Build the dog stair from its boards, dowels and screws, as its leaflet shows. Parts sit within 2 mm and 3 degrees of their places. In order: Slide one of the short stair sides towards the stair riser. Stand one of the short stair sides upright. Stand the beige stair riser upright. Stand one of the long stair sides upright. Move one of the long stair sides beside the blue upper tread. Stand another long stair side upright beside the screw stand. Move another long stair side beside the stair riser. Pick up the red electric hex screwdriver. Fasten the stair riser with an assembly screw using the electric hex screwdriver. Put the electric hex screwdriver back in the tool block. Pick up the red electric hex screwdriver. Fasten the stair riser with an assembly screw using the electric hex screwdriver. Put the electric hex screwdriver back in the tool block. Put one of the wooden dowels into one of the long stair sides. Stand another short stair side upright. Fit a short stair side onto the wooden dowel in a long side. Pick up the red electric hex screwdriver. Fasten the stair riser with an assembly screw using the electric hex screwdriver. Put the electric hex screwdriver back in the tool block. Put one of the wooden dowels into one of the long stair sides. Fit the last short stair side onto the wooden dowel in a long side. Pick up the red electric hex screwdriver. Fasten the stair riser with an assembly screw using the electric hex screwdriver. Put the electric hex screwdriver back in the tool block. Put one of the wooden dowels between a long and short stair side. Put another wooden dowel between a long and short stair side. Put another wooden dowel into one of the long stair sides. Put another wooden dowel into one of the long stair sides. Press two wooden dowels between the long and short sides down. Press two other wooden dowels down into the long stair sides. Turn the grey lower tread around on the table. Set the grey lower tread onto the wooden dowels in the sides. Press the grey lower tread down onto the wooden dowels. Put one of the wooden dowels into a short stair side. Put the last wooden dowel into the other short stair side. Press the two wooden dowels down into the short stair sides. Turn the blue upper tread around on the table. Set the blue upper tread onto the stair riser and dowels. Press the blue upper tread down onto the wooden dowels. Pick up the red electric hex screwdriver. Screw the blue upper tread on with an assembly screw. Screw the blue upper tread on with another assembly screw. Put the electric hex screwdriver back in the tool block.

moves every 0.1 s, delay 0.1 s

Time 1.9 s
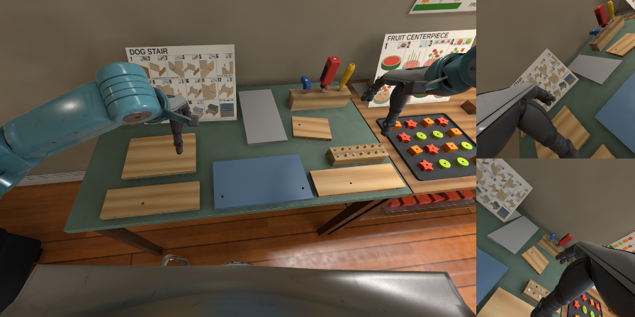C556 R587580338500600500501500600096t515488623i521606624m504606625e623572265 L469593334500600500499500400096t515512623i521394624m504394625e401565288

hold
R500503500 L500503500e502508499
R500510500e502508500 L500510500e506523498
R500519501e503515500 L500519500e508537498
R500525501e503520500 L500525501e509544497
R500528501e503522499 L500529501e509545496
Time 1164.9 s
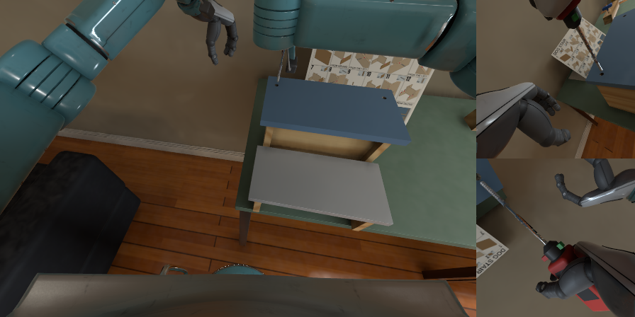C556 R542533377581502559441505581000t527522626i520540605m505534594e584526304 L494568381500600500439500421040t515481624i521426625m504425625e437541308

hold
hold
R499503501500501501500
R498507501
R498507501
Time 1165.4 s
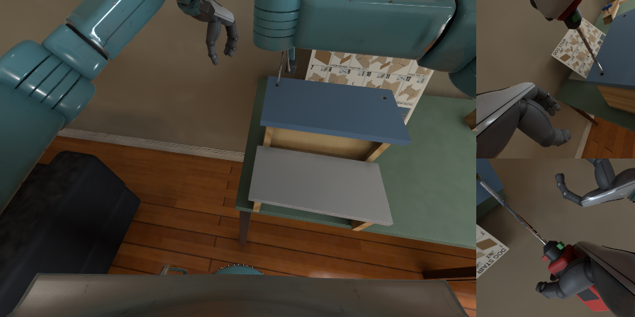C556 R542534377581503558442504581000t527522626i520540605m505534594e584526304 L494568381500600500439500421040t515481624i521426625m504425625e437541308

hold
hold
R500499499
R500499499499500501500
hold
hold
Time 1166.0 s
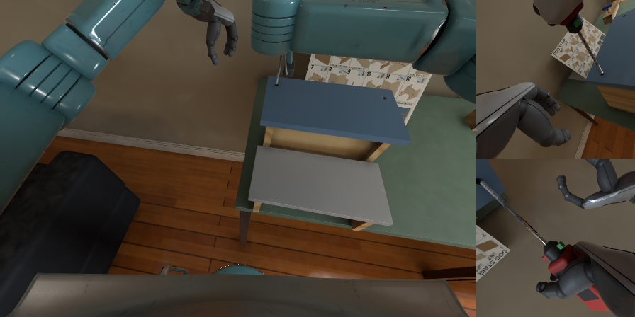C556 R542535377581503558442505581000t527522626i520540605m505534594e583527304 L494568381500600500439500421040t515481624i521426625m504425625e437541308

R500500500
R500502500e500498500
R500504500e500499500
R500505500e501502500
R500504500e501503500
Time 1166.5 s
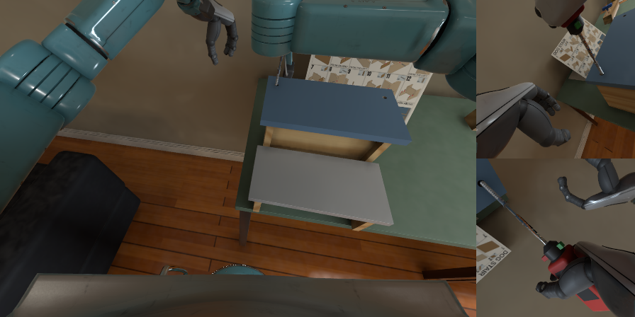C556 R542536377581503558442505581000t527522626i520540605m505534594e583527304 L494568380500600500439500421040t515481624i521426625m504425625e437541308

R500505499e501502500
R500504500e500501500
R500504500
R500503500
hold
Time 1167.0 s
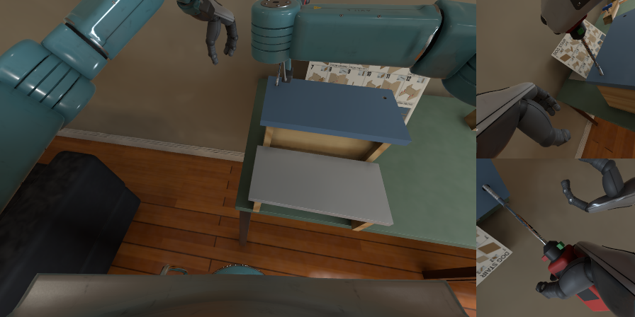C556 R542539377581503558442505581000t527522626i520540605m505534594e583528305 L494568381500600500439500421040t515481624i521426625m504425625e437541308

hold
hold
R500500499
R500503499
R500506500
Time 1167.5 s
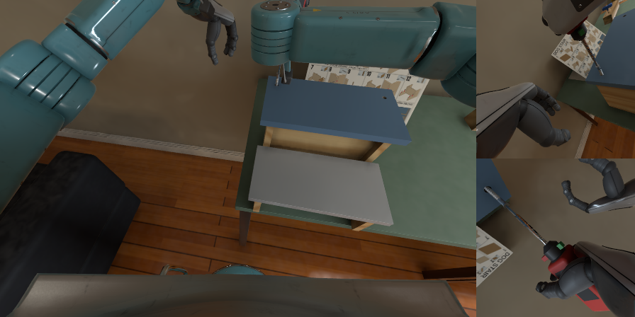C556 R542540377581503558442505581000t527522626i520540605m505534594e584529305 L494568381500600500439500421040t515481624i521426625m504425625e437541308

R500506500
R500506500
R500507500
R500509500
hold
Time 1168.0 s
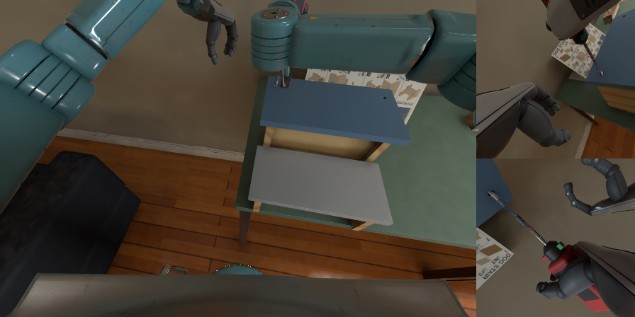C556 R542541378581504558442504581000t526522626i520540605m505534594e584530305 L494568381500600500439500421040t515481624i521426625m504425625e437541308

hold
R500507501
hold
R500505500
hold
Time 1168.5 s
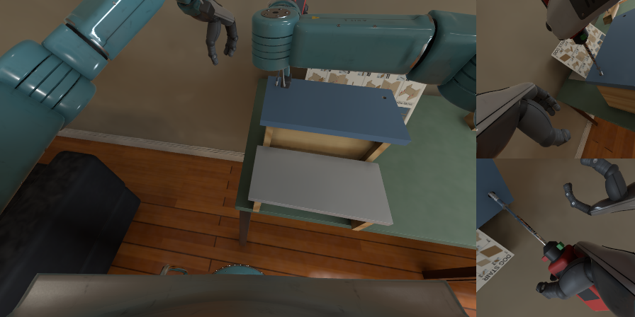C556 R542542378581505559441504581000t526522626i520540605m505534594e584530305 L494568381500600500439500421040t515481624i521426625m504425625e437541308

R499505500
hold
hold
R500505500
hold
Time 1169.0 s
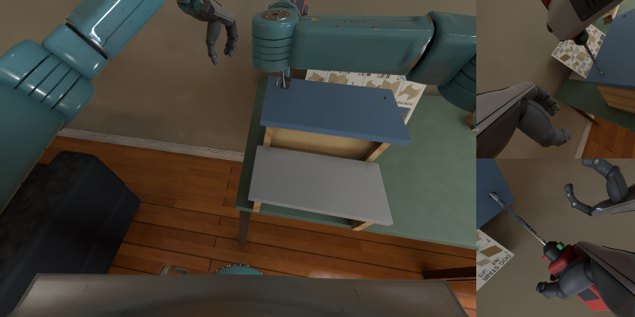C556 R542542378581504559441504581000t526522626i520540605m505534594e584530305 L494568381500600500439500421040t515481624i521426625m504425625e437541308

R500505499
hold
R499505500
hold
hold
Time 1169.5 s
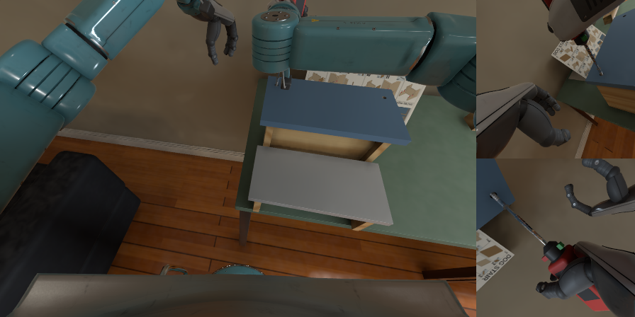C556 R542542378581504559441504581000t526522626i520540605m505534594e584531305 L494568381500600500439500421040t515481624i521426625m504425625e437541308

hold
hold
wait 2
R500505500
R500508500
R500511500
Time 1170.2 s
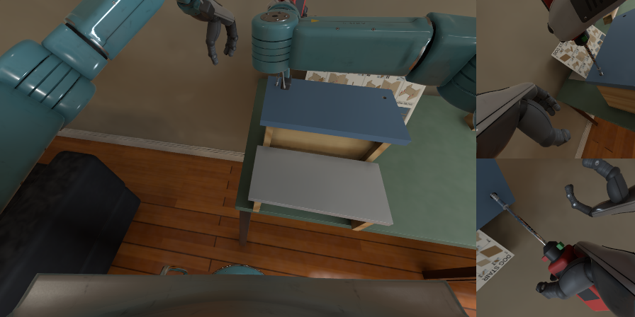C556 R542542378581504559441504581000t526522626i520540605m505534594e584531305 L494568381500600500439500421040t515481624i521426625m504425625e437541308

R500513500
R499515500
R499516501
hold
R500516501
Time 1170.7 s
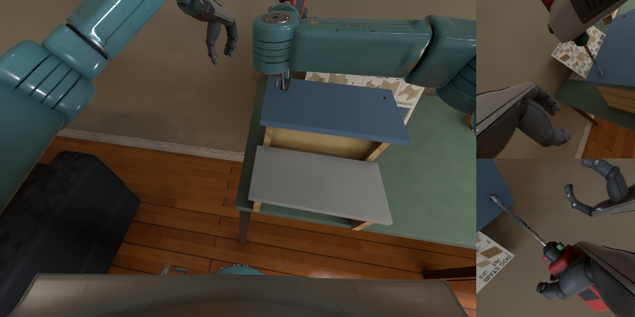C556 R542543378581505559441503581000t525522626i520540605m505534594e584531305 L494568381500600500439500421040t515481624i521426625m504425625e437542308

R499516500
R499516500
hold
hold
R499516500
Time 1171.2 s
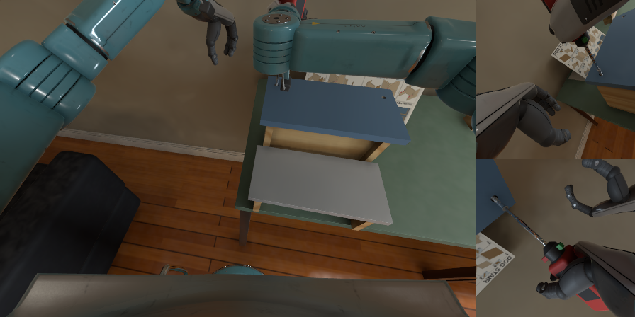C556 R542544378580506559441503580000t525522626i520540605m505534594e584532305 L494568381500600500439500421040t515481624i521426625m504425625e437542308

hold
R499516500
hold
R499516500
R499516501
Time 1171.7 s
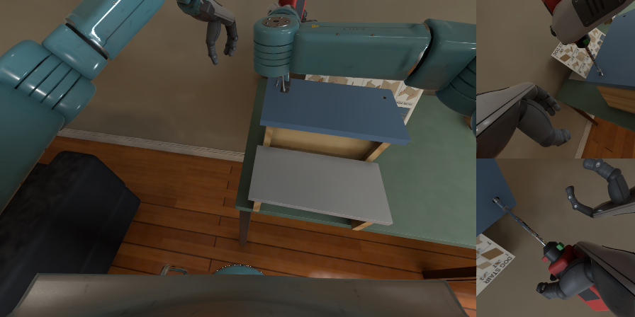C556 R542544378580505559440503580000t525522626i520541605m505534594e585532305 L494568381500600500439500421040t515481624i521426625m504425625e437541308

R499516501
R499516500
R499516500
R499516500
R499516500
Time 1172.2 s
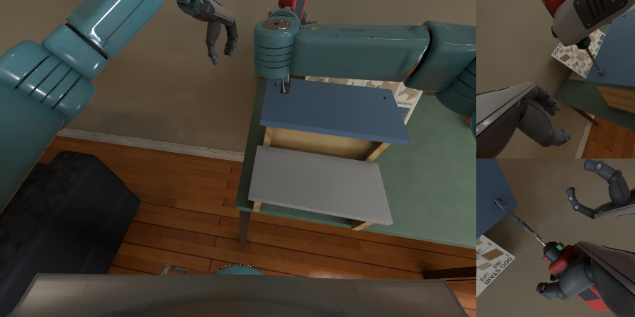C556 R542545378580505560440503580000t525522626i520541605m505534594e585533305 L494568381500600500439500421040t515481624i521426625m504425625e437541308

R499516500
R499516501
R499516501
R499516500
R499516500
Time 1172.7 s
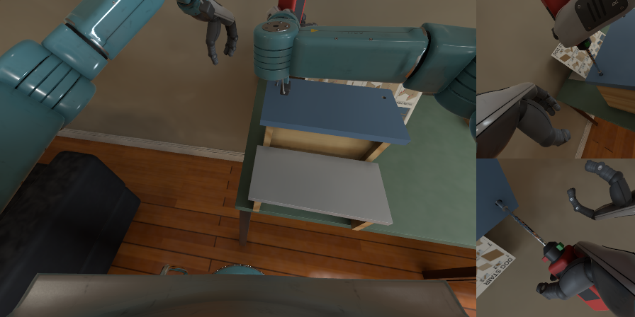C556 R542546378580505560440503580001t525522626i520541605m505534594e585533305 L494568381500600500439500421040t515481624i521426625m504425625e437541308

R500516500
R500516500
R499516500
R499516501
R499516501
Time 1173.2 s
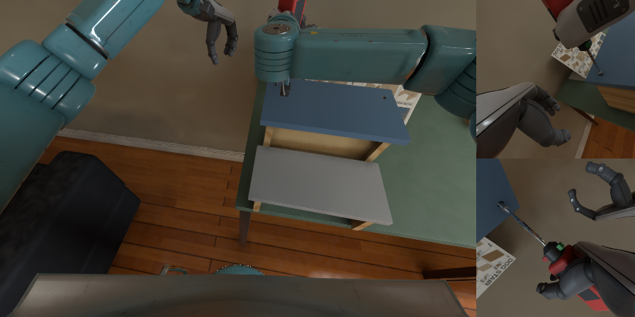C556 R542546378580505560440503580001t525522626i520541605m505534594e585533305 L494568381500600500439500421040t515481624i521426625m504425625e437541308

R500516500
R500516500
R500517500
hold
hold
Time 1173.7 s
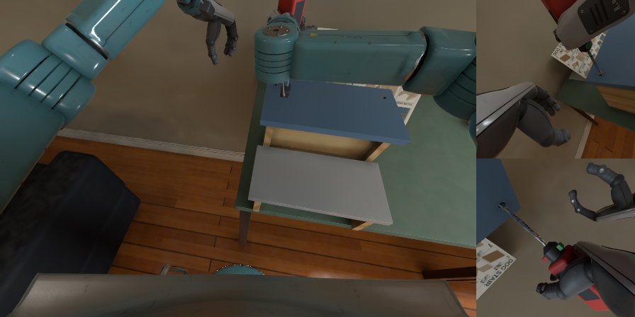C556 R542547378579506561439503579001t525521626i520541605m505534594e585534305 L494568381500600500439500421040t515481624i521426625m504425625e437541308

R499517501
hold
hold
R500516500
hold
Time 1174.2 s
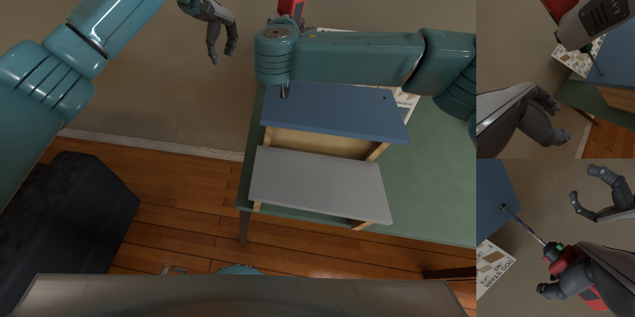C556 R542548378579506561439503579001t525521626i520541605m505534594e585534305 L494568381500600500439500421040t515481624i521426625m504425625e437541308

hold
hold
hold
R500514500
R500515500
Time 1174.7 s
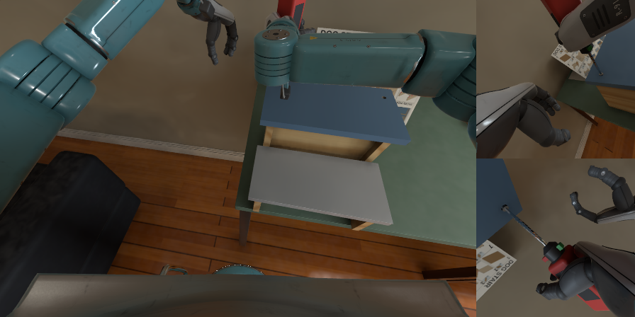C556 R542548378579505561439503579001t525521626i520541605m505534594e585534305 L494568381500600500439500421040t515481624i521426625m504425625e437541308

R500516500
R500516500
R500517500
hold
R500517500
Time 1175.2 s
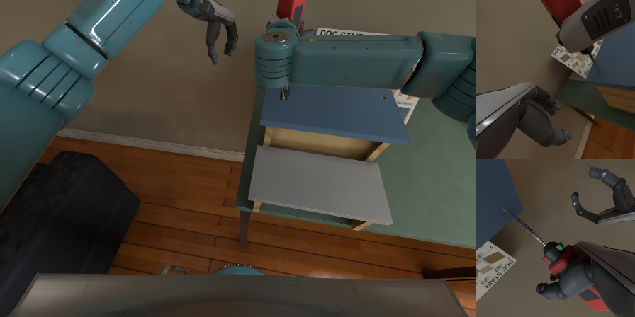C556 R542549378579505561439503579001t525521626i520541605m505534594e585535305 L494568381500600500439500421040t515481624i521426625m504425625e437541308

R500517501
hold
R501518500t495509500
Rt492509500
Rt491509499
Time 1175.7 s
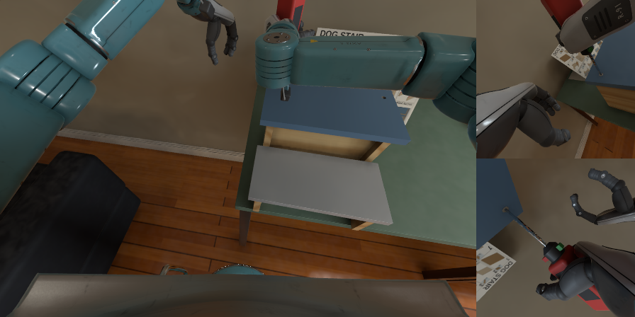C556 R542549378578505562438502578002t521520626i520541605m505535594e586535305 L494568381500600500439500421040t515481624i521426625m504425625e437541308

Rt494510499
R501518500t498509499
Rt503508500
hold
hold
hold
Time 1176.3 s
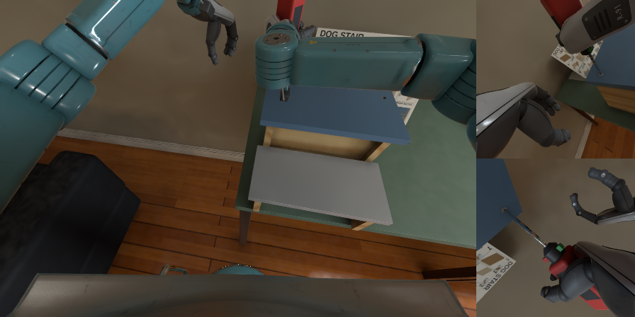C556 R542549378578506562438501578002t516521626i520541605m505535594e586535305 L494568381500600500439500421040t515481624i521426625m504425625e437541308

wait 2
R501516500499505496500
R501514500499504496500
R500512501499503496500
R500510501
R500508500499503497500
R501506500
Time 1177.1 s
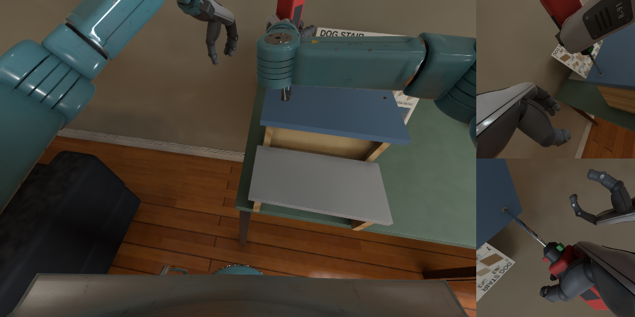C556 R541549378577505563437502577002t517521626i520541605m505535594e586535305 L494568381500600500439500421040t515481624i521426625m504425625e437541308

R501506500
R501506500499503498500
hold
hold
hold
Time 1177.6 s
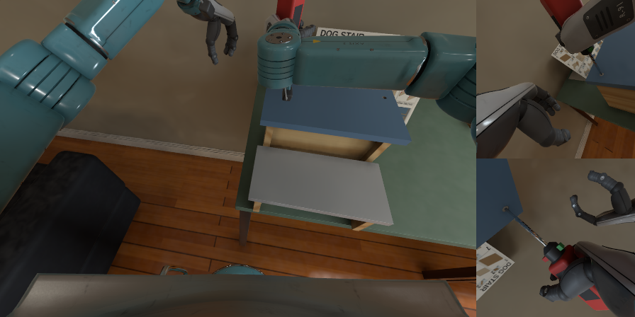C556 R541549378577505564436503577001t517522626i520541605m505534594e587535304 L494568381500600500439500421040t515481624i521426625m504425625e437541308

R501501500
R501494500
R501485500
R501475499
R500465498
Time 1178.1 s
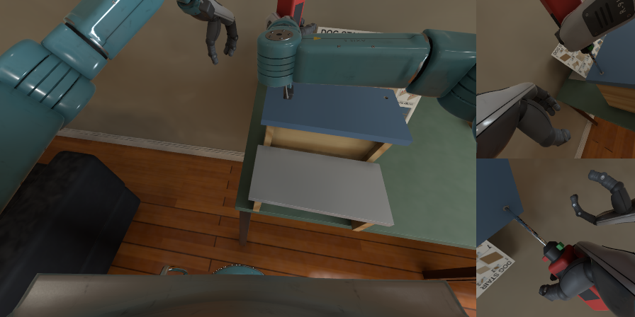C556 R542543378578503563437504578000t518523626i520541605m505534594e586532304 L494568380500600500439500421040t515481624i521426625m504425625e437541307

R498474498
R499478501
R500482501e499487499
R500489499500501500500
R500496499
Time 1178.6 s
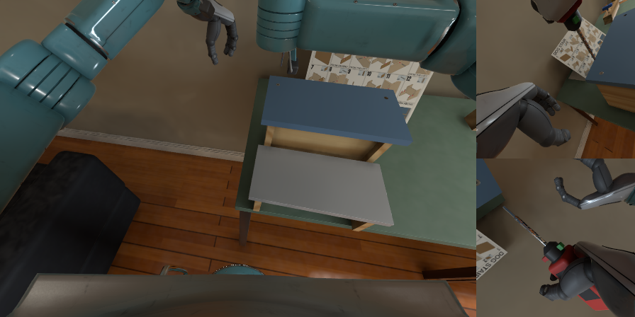C556 R542533378579504562438504579000t518523626i520541605m505534594e585527304 L494568380500600500439500421040t515481624i521426625m504425625e437541308

hold
hold
hold
B500498499
B501493496
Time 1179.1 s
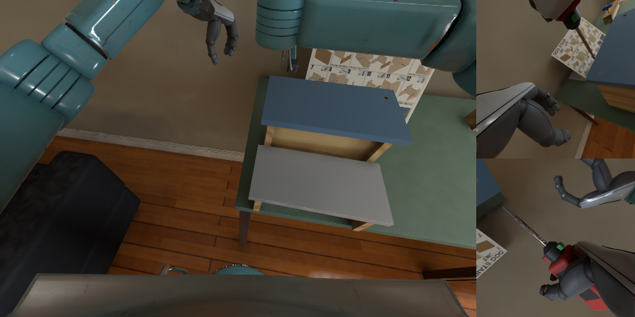C556 R542533378579503561439504579000t518523626i520541605m505534594e585526304 L494568381500600500439500421040t515481624i521426625m504425625e437541308

B502485491
L502500500500501500500 B503477485
B504470480
L502500500500500500500 B505463477
B506456473
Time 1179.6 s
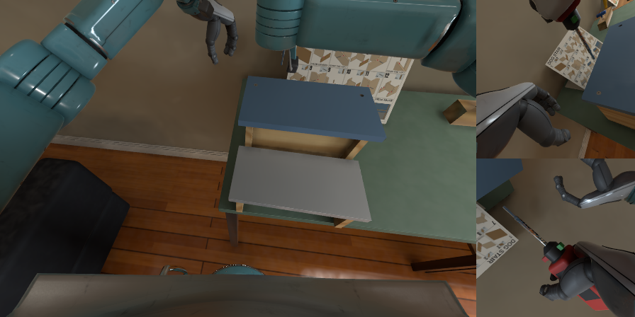C556 R542533378579503561439505579000t518523626i520541605m505534594e585526304 L494568381500600500438500421040t515481624i521426625m504425625e438541308

B506450469
B507445465
L501500499 B507441462
B507437460
B507434458
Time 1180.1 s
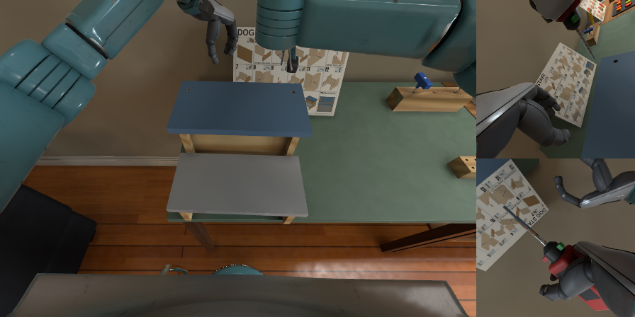C556 R542533378579503561439505579000t518523626i520541605m505534594e580526305 L494568380500600500438500421040t515481624i521426625m504425625e433541306

B508432457
B508430456
B508429455
B508430455
B508431456
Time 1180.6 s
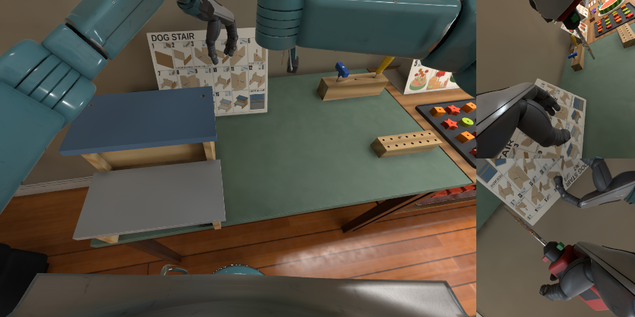C556 R542533378579503561439504579000t518523626i520541605m505534594e580526305 L494568380500600500438500421040t515481624i521426625m504425625e432541306

B507433458
B507436459
B507440461
B507445464
B506450468
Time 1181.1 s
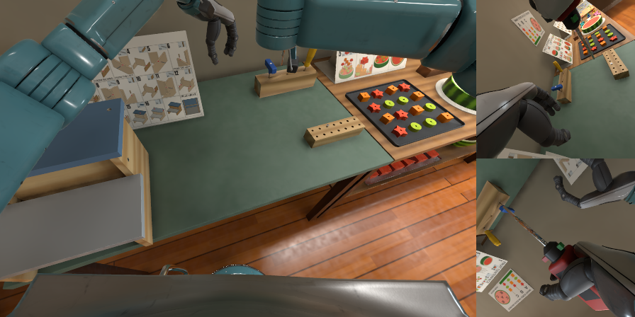C556 R542533378579503561439504579000t518523626i520541605m505534594e580526304 L494568380500600500438500421040t515481624i521426625m504425625e433541306

B506455472
B505461476
B504468480
B504476484
B503483489
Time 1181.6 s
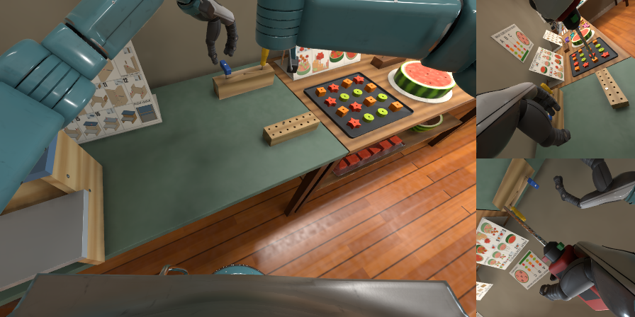C556 R542533378579503561439504579000t518523626i520541605m505534594e585526304 L494568380500600500438500421040t515481624i521426625m504425625e437541308

B501491494
hold
hold
hold
hold
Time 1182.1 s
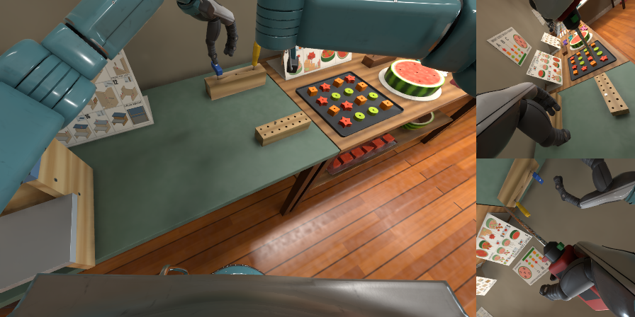C556 R542533378579503561439505579000t518523626i520541605m505534594e585526304 L494568381500600500438500421040t515481624i521426625m504425625e437541308

hold
hold
hold
hold
hold
R501512503500495501500 L501510499500498500500
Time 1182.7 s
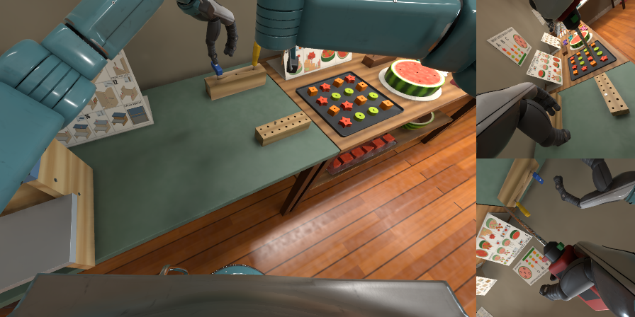C556 R542533378579503561439504579000t518523626i520541605m505534594e585526304 L494568380500600500438500421040t515481624i521426625m504425625e437541308

R502525506500489501500 L502521498500496500500
R503537510499485501500 L504530497500494500500
R504540511499482501500 L505533497500493500500
R504544511499481501500e527520489 L505537497500492500500
R504544512500481502500e525520488 L505540497500492500500
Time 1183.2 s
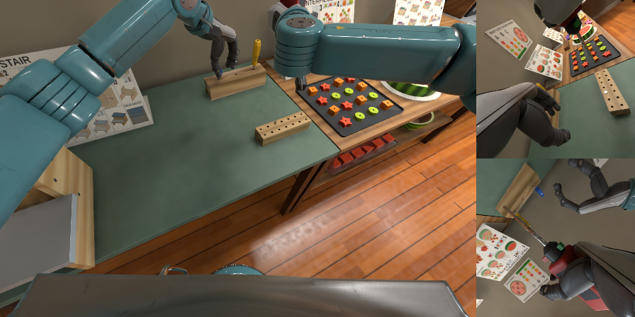C556 R542546382566504575425504566000t518523626i520541605m505534594e594534301 L495579380500600500445500417040t515481624i521426625m504425625e436548307

R504545513500481502500e523522487 L505541496500492500500
R504546512499481501500e518525488 L505540496500492500500
R504548510499483501500e513525489 L504537497500492500500
R503548508499487501500e506527492 L504535497500493500500
R502544505499492500500e500526495 L504531497500494500500
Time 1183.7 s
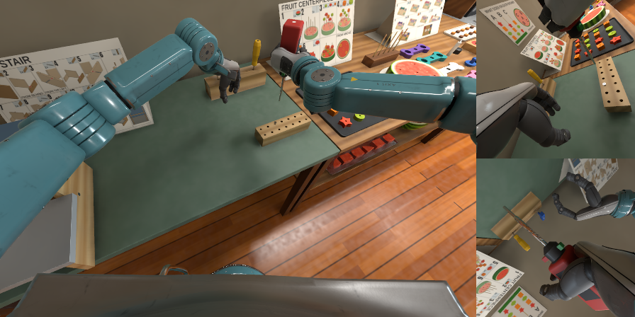C556 R543570389539505592408502539000t518523626i520541605m505534594e604546296 L498600378500600500457500410040t515481624i521426625m504425625e437559304

R500538502e496523497 L503526497500495500500
R500528500e494517498 L503520498501496500500
R500520499500500501500e495512498 L502516498500497500500
R500511499 L501509499500498500500
hold
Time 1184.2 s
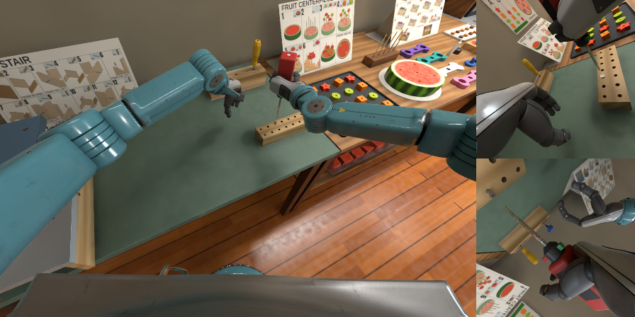C556 R543588390532505595405502532000t518523626i520541605m505534594e602557294 L499613377500600500465500406040t515481624i521426625m504425625e440565302

R500500500499500500500
hold
hold
R499505500500500500500
R499509499
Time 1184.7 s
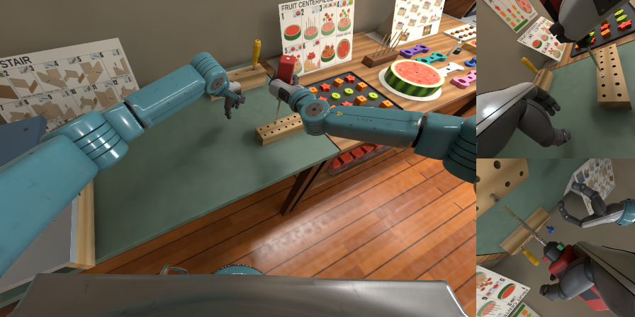C556 R543590390532505595405502532000t518523626i520541605m505534594e602558294 L499613377500600500466500406040t515481624i521426625m504425625e440565302

R499508499500500500500
hold
R500500500500500500500
hold
hold
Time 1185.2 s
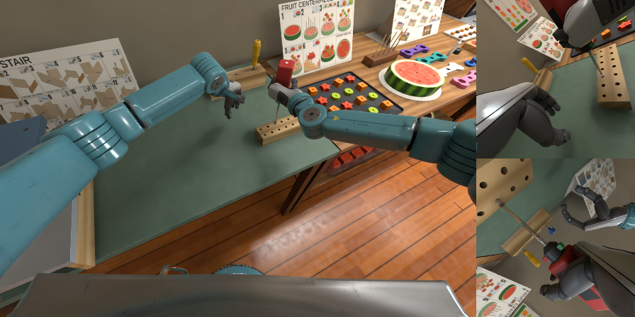C556 R543592390532504595405502532000t518523626i520541605m505534594e601560294 L499613377500600500466500406040t515481624i521426625m504425625e440565302

R499499500
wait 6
R499500500
hold
hold
R500499499
hold
R500500500
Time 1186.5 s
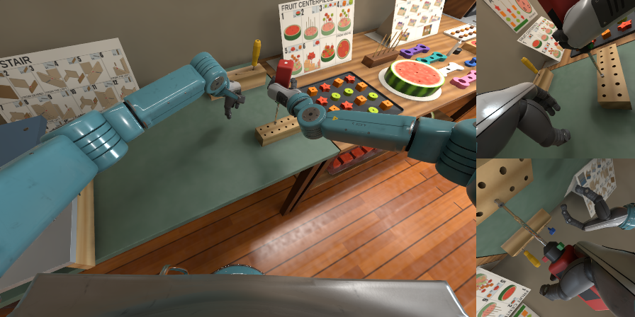C556 R542592390532504595405502532000t518523626i520541605m505534594e601560294 L499613377500600500466500406040t515481624i521426625m504425625e440565302

R500501500
R500502500
R500502500
R500502500
R500503500
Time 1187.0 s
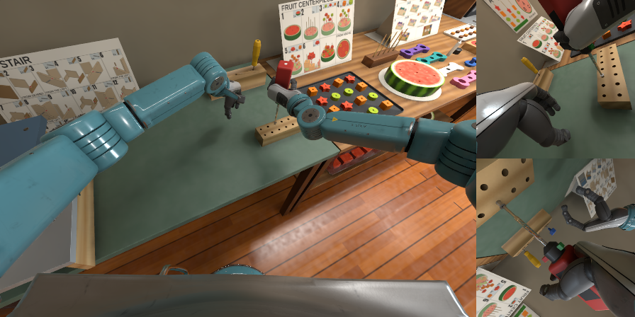C556 R542593390532504595405502532000t518523626i520541605m505534594e601561294 L499613377500600500466500406040t515481624i521426625m504425625e440565302

R500503500
R500504499
hold
hold
R500504500
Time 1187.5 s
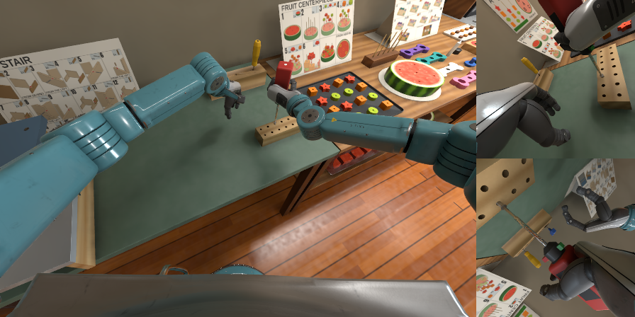C556 R542594390532505595405502532000t518523626i520541605m505534594e600561294 L499613377500600500466500406040t515481624i521426625m504425625e440565302

R500502500
R500503499 L500500500
hold
R500504500
hold
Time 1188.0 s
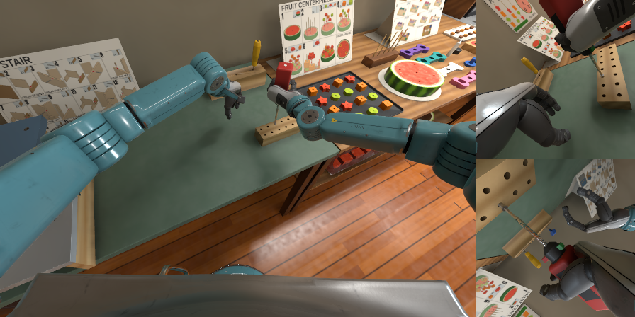C556 R542594390532505595405502532000t518523626i520541605m505534594e600561294 L499613377500600500466500406040t515481624i521426625m504425625e440565302

hold
R500505499
hold
hold
hold
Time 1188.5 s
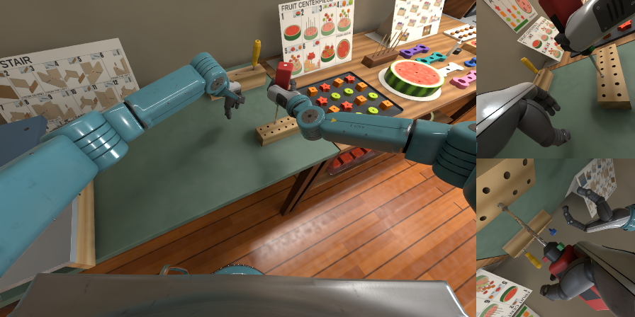C556 R542594390532505595405502532000t518523626i520541605m505534594e600561294 L499613377500600500466500406040t515481624i521426625m504425625e440565302

R500504499
R500503499
R500502499
R500501500
hold
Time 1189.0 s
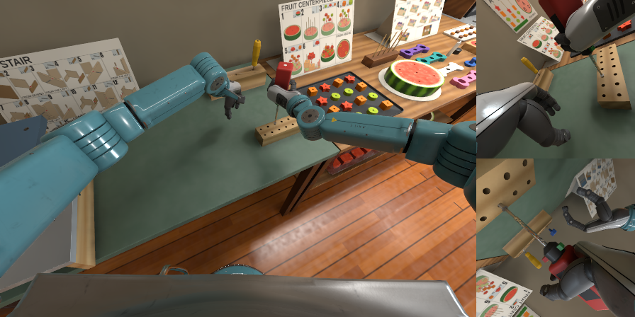C556 R542594390532505595405502532000t518523626i520541605m505534594e600561294 L499613377500600500466500406040t515481624i521426625m504425625e440565302

hold
hold
R500500499
R500499499
R500497500
